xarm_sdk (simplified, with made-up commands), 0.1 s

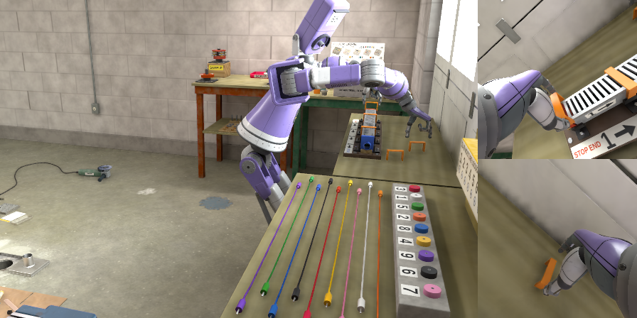R 587 62 964, 0 0 -100, 98 19 0, 56, tips 15 -1 124, 15 95 125, 6 44 74, -10 40 66. L 366 510 1013, -1 0 -100, -100 0 1, 40, tips 16 -10 125, 16 -86 125, 6 -45 63, -10 -43 56. Base. Camera 400 -2085 1499, -28 91 -31, 96 29 0
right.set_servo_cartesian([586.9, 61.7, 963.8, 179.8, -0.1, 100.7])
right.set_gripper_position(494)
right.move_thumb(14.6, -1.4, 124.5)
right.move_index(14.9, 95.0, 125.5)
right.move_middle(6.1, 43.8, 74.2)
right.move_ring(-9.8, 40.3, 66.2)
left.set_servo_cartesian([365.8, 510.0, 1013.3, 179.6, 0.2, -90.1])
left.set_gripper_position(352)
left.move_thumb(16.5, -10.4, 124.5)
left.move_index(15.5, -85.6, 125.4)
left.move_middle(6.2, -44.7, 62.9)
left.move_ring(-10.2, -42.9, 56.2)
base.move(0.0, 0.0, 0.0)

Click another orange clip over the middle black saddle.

right.set_gripper_position(499)
right.move_index(15.0, 95.5, 125.5)
right.move_middle(6.1, 43.8, 73.4)
right.move_ring(-9.8, 40.3, 65.9)
left.set_servo_cartesian([365.8, 509.9, 1010.0, 179.6, 0.2, -90.1])
left.set_gripper_position(221)
left.move_thumb(18.6, -46.5, 116.4)
left.move_index(18.5, -50.3, 118.4)
left.move_middle(6.2, -44.4, 63.5)
left.move_ring(-10.2, -42.9, 56.7)
base.move(-0.1, 0.1, 0.0)
